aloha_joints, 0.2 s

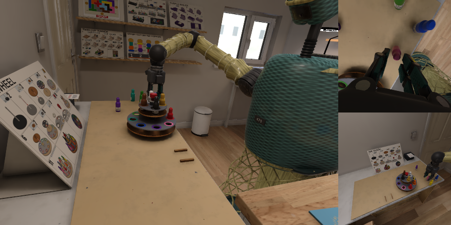R joints 143 63 41 123 -72 -79 -47, 589 -347 964, 0 0 -100, -100 -8 0, 35. Torso joints 536. Camera 882 577 1282, -36 -86 -38, -93 35 9
[2.501, 1.106, 0.712, 2.140, -1.248, -1.384, -0.819, 0.31, 0.536]

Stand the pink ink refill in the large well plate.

[2.501, 1.106, 0.712, 2.140, -1.248, -1.384, -0.819, 0.08, 0.536]
